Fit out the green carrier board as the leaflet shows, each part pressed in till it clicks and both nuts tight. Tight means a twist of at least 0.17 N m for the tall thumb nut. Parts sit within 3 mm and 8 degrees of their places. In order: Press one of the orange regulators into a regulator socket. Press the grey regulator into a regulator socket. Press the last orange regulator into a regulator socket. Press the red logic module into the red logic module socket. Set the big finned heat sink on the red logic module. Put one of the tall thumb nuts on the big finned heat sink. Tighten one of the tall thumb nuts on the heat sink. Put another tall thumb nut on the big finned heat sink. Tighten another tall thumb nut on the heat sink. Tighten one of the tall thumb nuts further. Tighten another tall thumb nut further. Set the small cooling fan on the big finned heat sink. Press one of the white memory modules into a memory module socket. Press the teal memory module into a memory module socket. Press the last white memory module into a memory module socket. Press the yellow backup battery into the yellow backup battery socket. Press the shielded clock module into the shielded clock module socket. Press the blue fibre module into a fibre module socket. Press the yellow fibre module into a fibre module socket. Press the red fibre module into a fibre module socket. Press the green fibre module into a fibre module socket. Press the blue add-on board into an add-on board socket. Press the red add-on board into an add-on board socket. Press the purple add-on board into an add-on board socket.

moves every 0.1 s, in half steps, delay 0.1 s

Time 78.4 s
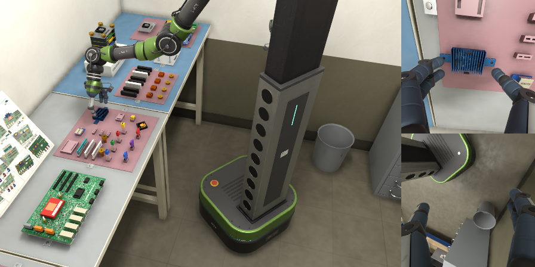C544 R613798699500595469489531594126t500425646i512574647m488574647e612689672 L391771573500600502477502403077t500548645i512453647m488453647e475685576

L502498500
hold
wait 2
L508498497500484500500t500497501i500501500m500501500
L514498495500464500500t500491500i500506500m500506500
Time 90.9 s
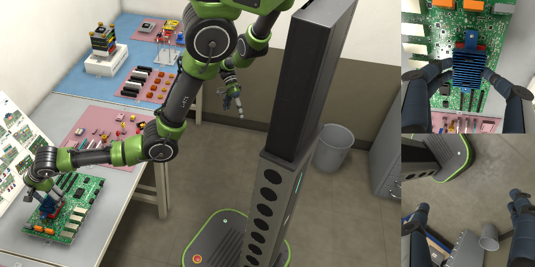C544 R548798602511595471457531585126t500425646i512574647m488574647e556689576 L377765439505600500403505523044t500530645i512469647m488469646e477692444

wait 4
L500498498
hold
hold
hold
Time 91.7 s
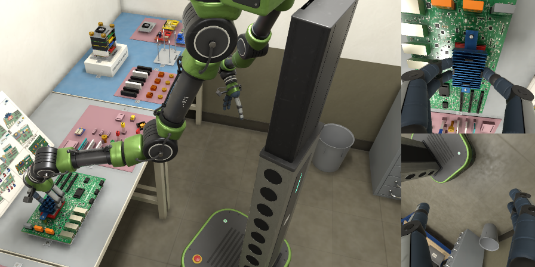C544 R548798602511595471457531585126t500425646i512574647m488574647e556689576 L377765439505600500403505523044t500530645i512469647m488469646e476692444

L502504500
L502510500
L502512500
L502510500
L502506500
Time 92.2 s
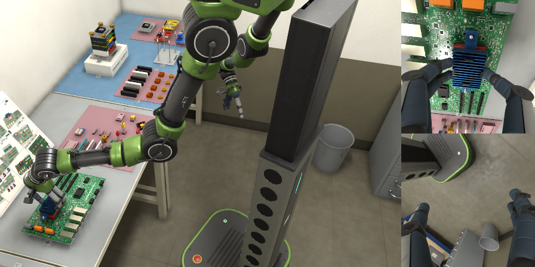C544 R548798602511595471457531585126t500425646i512574647m488574647e556689576 L377767439505600500403505523044t500530645i512469647m488469646e476692444

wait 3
Lt500487497i500512498m500512498
Lt500499500i500501500m500501500
Lt500501500i500499500m500499500
Lt500502500i500497500m500497500
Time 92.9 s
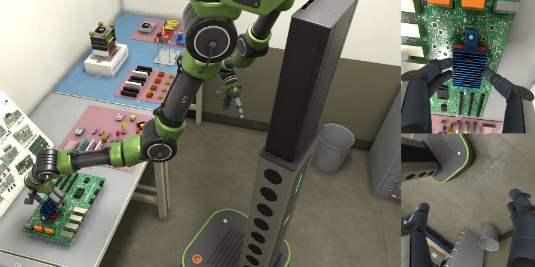C544 R548798602511595471457531585126t500425646i512574647m488574647e556689576 L377767439505600500403505523046t500532645i512468647m488468647e476692444

Lt500503500i500497500m500497500
Lt500503500i500496500m500496500
Lt500503500m500497500
hold
hold
Lt500502501
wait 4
L502488500
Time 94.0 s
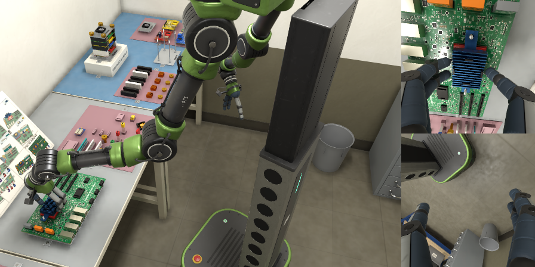C544 R548798602511595471457531585126t500425646i512574647m488574647e556689576 L377768439505600500403505523057t500538646i512464647m488464647e476692444

L502472502500502500500
L507458511500508500500
L512450527498516498500
L517456537498520498500
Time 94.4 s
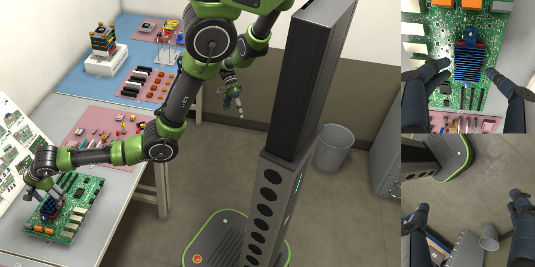C544 R548798602511595471457531585126t500425646i512574647m488574647e556689576 L378763440505600500404505526057t500538646i512463647m488464647e477692444

L515466537498520498500
L512482527500516500500
L507492513
hold
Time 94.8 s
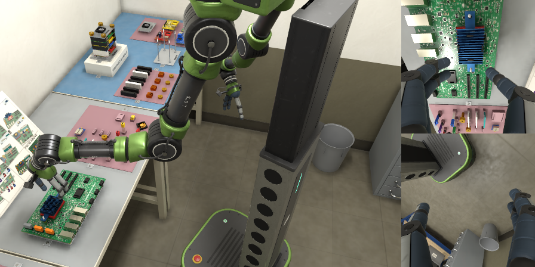C544 R548798602511595471457531585126t500425646i512574647m488574647e556689576 L380757446505600498407506537057t500538646i512463647m488464647e479693446

hold
hold
hold
L510498521498512498500t500496500i500504500m500504500
L518500547498526498500t500495500i500505500m500505500
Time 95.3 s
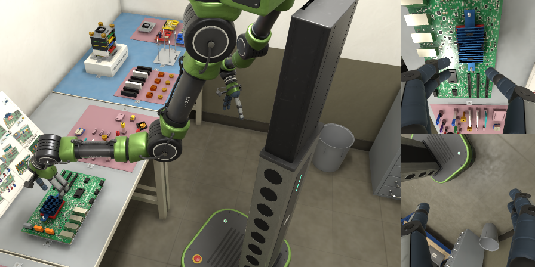C544 R548798602511595471457531585126t500425646i512574647m488574647e556689576 L380757446505600498407506537057t500538646i512463647m488464647e480693446

L532502583496546498500t500495500i500505500m500505500
L542502611496564498500t500493498i500505499m500505499
L554504634496578496500t500498500i500502500m500502500
L560508647495584494500
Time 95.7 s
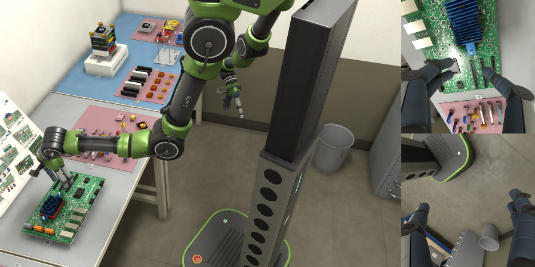C544 R548798602511595471457531585126t500425646i512574647m488574647e556689576 L384758459505600494419508558046t500532645i512469647m488469647e482694448

L560512651493588495500
L560514653493588495500
L558518649495586494500
L555524644495582494500
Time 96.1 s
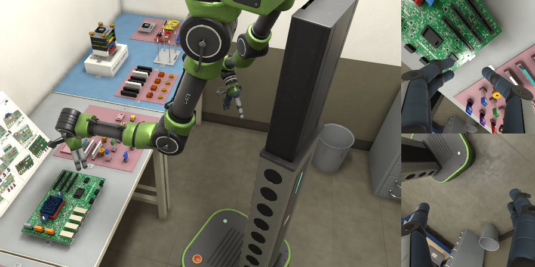C544 R548798602511595471457531585126t500425646i512574647m488574647e556689576 L395760485503599487459513590045t500532646i512469647m488469647e484694454

L549530622498572496500
L541534601498558496500
L528536566500538498500
L515534537500522498500
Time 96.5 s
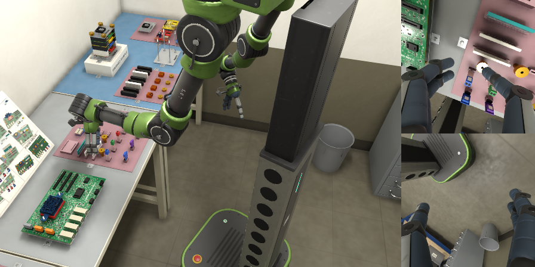C544 R548798602511595471457531584126t500425646i512574647m488574647e556689576 L404765507499599483503517599045t500532646i512469647m488470647e480692461

L507524511
L502510502
hold
hold
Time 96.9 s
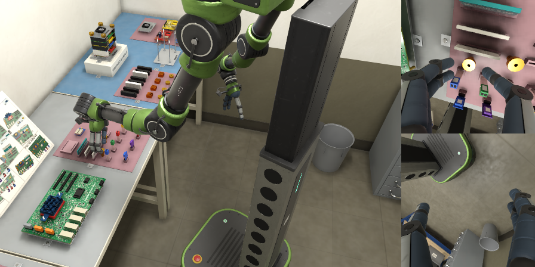C544 R548798602511595470457531584126t500425646i512574647m488574647e556689576 L406770512498598483513517598045t500532646i512469647m488470647e478691464

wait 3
L500498498
hold
hold
L500512498t500494500i500505500m500505500
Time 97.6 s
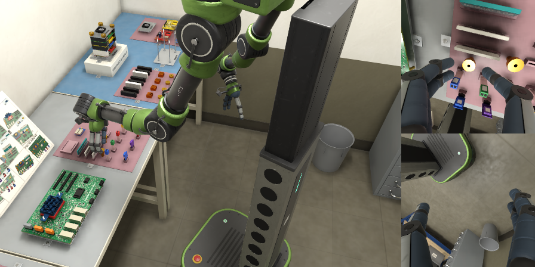C544 R548798602511595471457531585126t500425646i512574647m488574647e556689576 L406770512498599483513517598045t500532646i512469647m488470647e478691464

L500526498
L502530498t500494500i500505500m500505500
L502526498t500494500i500505500m500505500
Lt500494500i500505500m500505500
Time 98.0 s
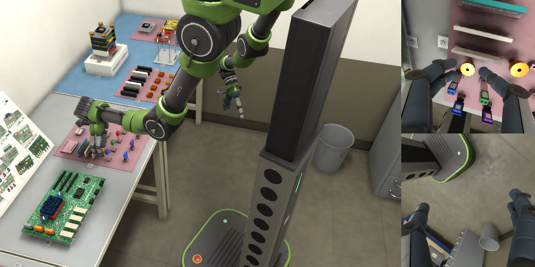C544 R548798602511595471457531585126t500425646i512574647m488574647e556689576 L405774512498599483513517598034t500525646i512474647m488475647e477691465

L502506498t500494500i500505500m500505500
L500500500t500494500i500505500m500505500
Lt500494500i500505500m500505500
Lt500494500i500506500m500505500
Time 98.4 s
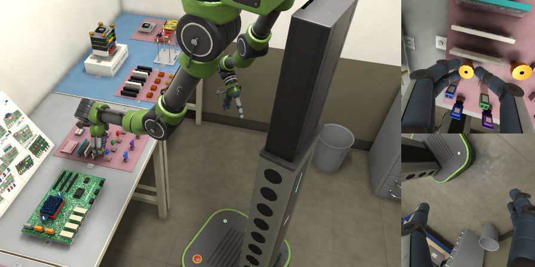C544 R548798602511595471457531585126t500425646i512574647m488574647e556689576 L405775512498599483513517598020t500518646i512480647m488480647e477690465

L502500498t500500499i500506500m500501500
Lt500497499i500501499m500502499
Lt500487495i500507497m500510497
Lt500479491i500512495m500515495
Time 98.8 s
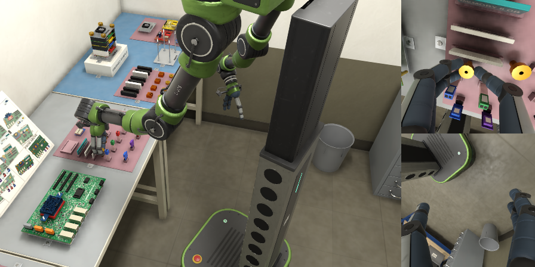C544 R548798602511595470457531584126t500425646i512574647m488574647e556689576 L405775512498599483513517598017t500517646i512484647m488481647e476690465

L500496496t500480491i500514495m500516494
L497480488500494500500
L492462475500486502500i500515494m500517493
L481446442500468502500
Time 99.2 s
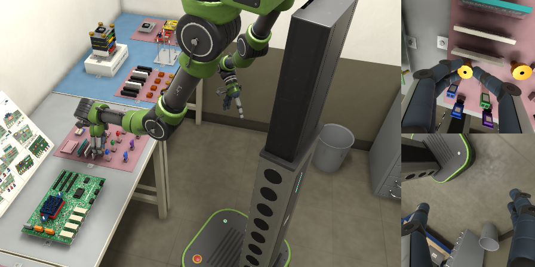C544 R548798602511595470457531584126t500425646i512574647m488574647e556689576 L405774511499599483511517598014t500514645i512484646m488482647e477691465

L469440406500450500500t500481491i500515494m500517493
L457442375500434500500t500479489i500517493m500519492
L449446358500424500500t500476488i500519492m500521492
L446454350500420500500t500476487i500520491m500522491
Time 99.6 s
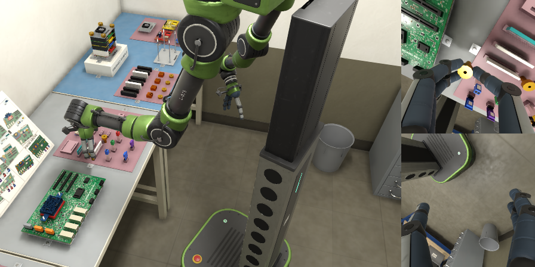C544 R548798602511595470457531584126t500425646i512574647m488574647e556689576 L399764495503599484480517597013t500514645i512484646m488482646e481693459

L446458348500418500500
L446462348500418502500
L444466346498416502500
L444470344498416500500
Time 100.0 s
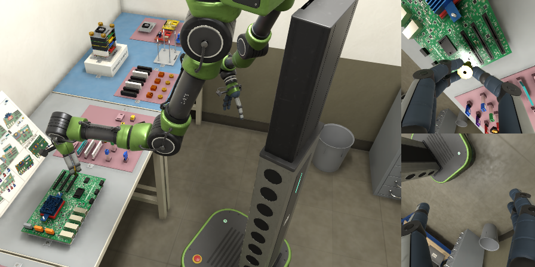C544 R548798602511595471457531585126t500425646i512574647m488574647e556689576 L389757469511599488436516575013t500513644i512484646m488482646e480693452

L446476346498416500500
L448484350498420500500
L451490360498424502500
L457502381498436502500
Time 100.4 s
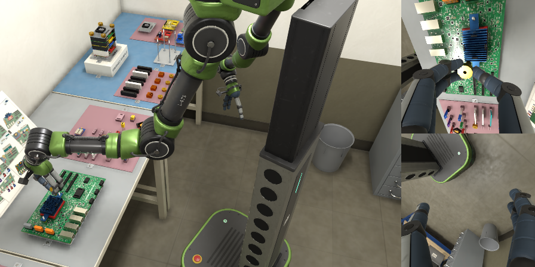C544 R548798602511595471457531585126t500425646i512574647m488574647e556689576 L379753442516599495408516535013t500513644i512484646m488482646e474691446

L467512407498450502500
L481524442498470500500
L491528471498484500500
L499522490
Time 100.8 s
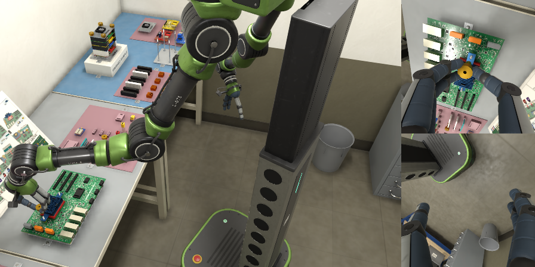C544 R547798602511595471457531585126t500425646i512574647m488574647e556689576 L373756427516599499402516507013t500513644i512484646m488482646e467688441

hold
hold
Lt500477488
hold
hold
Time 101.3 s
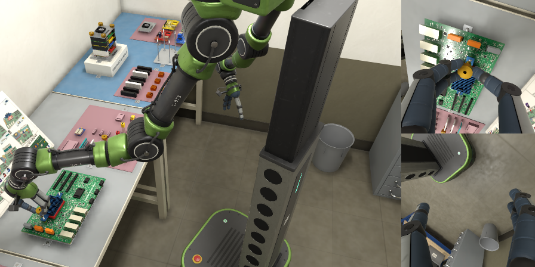C544 R548798602511595471457531585126t500425646i512574647m488574647e556689576 L373758426516599499401516506013t500513644i512484646m488482646e466687440

hold
L502498502
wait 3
L502500500
L502504500502500500500
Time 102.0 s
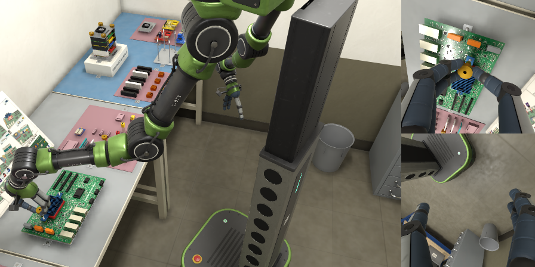C544 R548798602511595471457531585126t500425646i512574647m488574647e556689576 L373758427516599499401516506013t500513644i512484646m488482646e466687440

L502508500
L502510500
L502508500
L502506500
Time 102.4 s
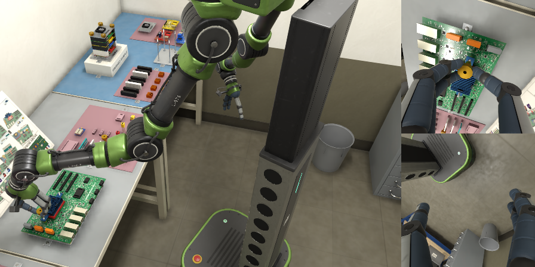C544 R548798602511595471457531585126t500425646i512574647m488574647e556689576 L373760427516599500401516506013t500513644i512484646m488482646e466687440

L502504500
L502504500t500478489m500522490
hold
hold
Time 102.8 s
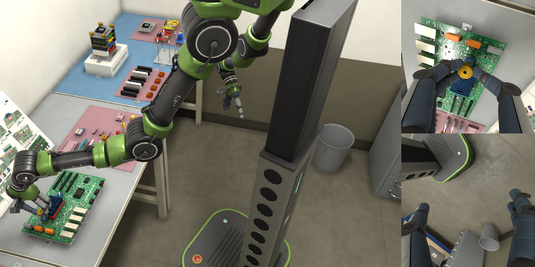C544 R548798602511595471457531585126t500425646i512574647m488574647e556689576 L373761427516599500402516506013t500513644i512484646m488483646e465687440

hold
L502502500500510500500
L502506500500522500500
L502506502500548500500
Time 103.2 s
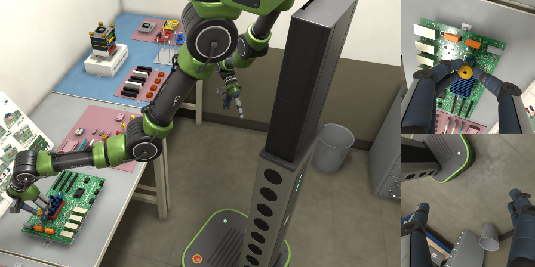C544 R548798602511595471457531585126t500425646i512574647m488574647e556689576 L373762427516599499402516509013t500513644i512484646m488483646e465687440

L502506504500572500500
L505502506500602500500
L507502505500622500500
L507502505500634500500
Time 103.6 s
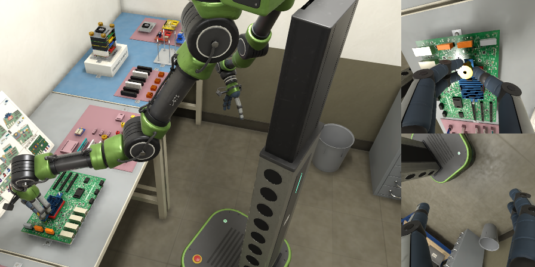C544 R548798602511595471457531585126t500425646i512574647m488574647e556689576 L373762427514599491416517552012t500513644i512484646m488483646e464686439

L508502503502636500500
L508502501502638500500
L508500501502638500500
L508502499500638498500
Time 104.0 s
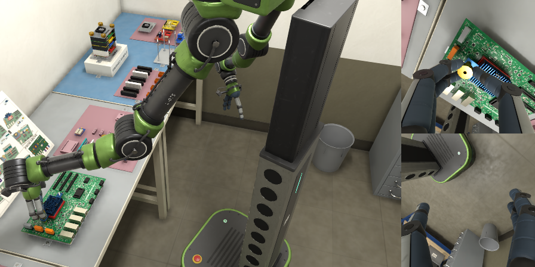C544 R548798602511595471457531585126t500425646i512574647m488574647e556689576 L374762428503599483482517597012t500513644i512484646m488483646e458682437

L508502497500638498500
L508500495500640498500
L508500495500640500500
L507502493498638500500
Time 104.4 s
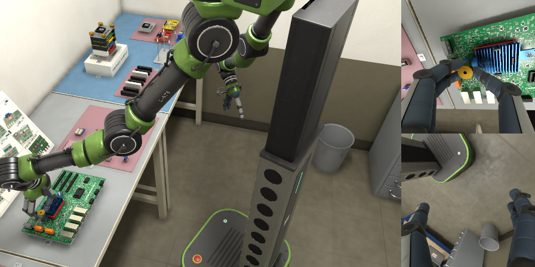C544 R548798602511595471457531585126t500425646i512574647m488574647e556689576 L375762428489599487561517578012t500514644i512485646m488483646e452678436

L505502491498638500500
L503500492498638498500
L501500492498640498500
L499502492496638500500
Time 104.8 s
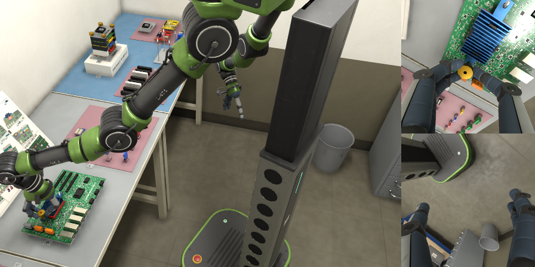C544 R548798602511595471457531585126t500425646i512574647m488574647e556689576 L376762427482598499598518507012t500514644i512485646m488483646e449676438

L499502492496640500500
L497500492496640500500
L495500492496640500500
L495502494498638502500
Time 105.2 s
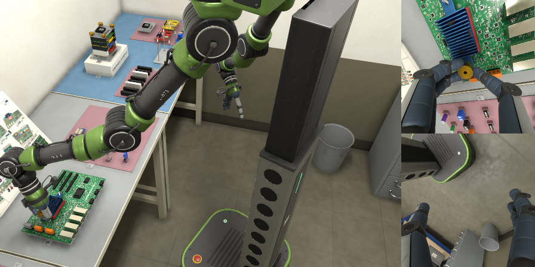C544 R548798602511595471457531585126t500425646i512574647m488574647e556689576 L375762426488598513570518431013t500514645i512485646m488483646e451678440

L494502497498638502500
L494500499498640502500
L494502499498640502500
L494502501498640504500
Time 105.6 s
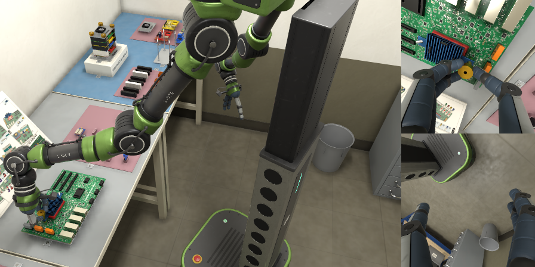C544 R548798602511595471457531585126t500425646i512574647m488574647e556689576 L375762426501598518496518402013t500514645i512485646m488483646e457682442

L494502503498638504500
L494500505498628504500
L496500504498612504500
L496500504500588504500
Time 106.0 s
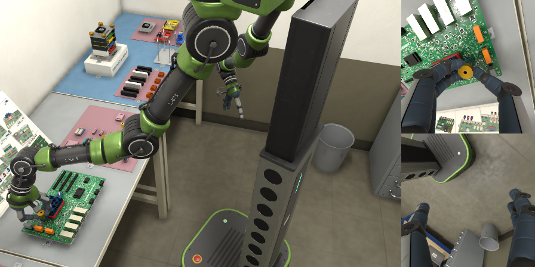C544 R548798602511595471457531585126t500425646i512574647m488574647e556689576 L374762426513598512426518436013t500514645i512485646m488483646e463686442

L498500502500562502500
L498500502500536502500
hold
L500500500
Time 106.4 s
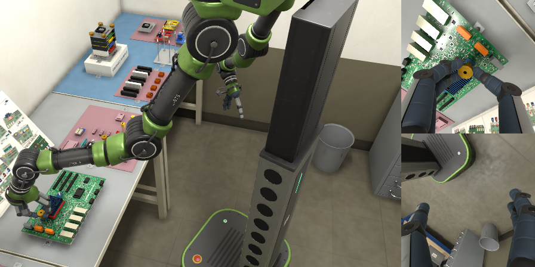C544 R548798602511595471457531585126t500425646i512574647m488574647e556689576 L373762426516599506407517466012t500514644i512485646m488483646e465687441

hold
hold
L500500500500496500500t500488495i500511496m500511496
L500498500500490500500t500501500i500501500m500501500
L502498498500476500500t500501500i500499500m500499500
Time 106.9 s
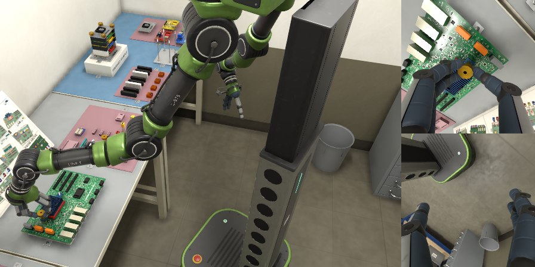C544 R548798602511595471457531585126t500425646i512574647m488574647e556689576 L373762426515599506407517466013t500514645i512484646m488483646e465687441

L502498498500460502500t500502500i500498500m500498500
L504498498500434502500t500503500i500496500m500497500
L504498498500412500500t500507500i500494500m500495500
L506498495500390500500t500507500i500494500
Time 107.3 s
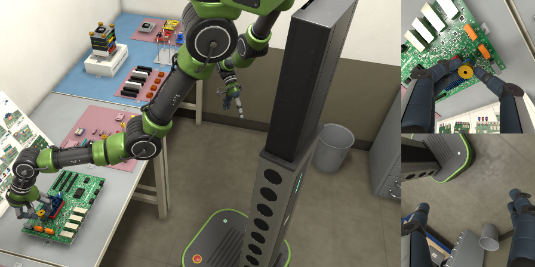C544 R547798602511595471457531585126t500425646i512574647m488574647e556689576 L374762426513599511421517442021t500518645i512481646m488479646e465687441

L506498495500376500500i500496500m500498500
L508498495500366500500i500499500
L508498497500364500500
L508498499500364500500
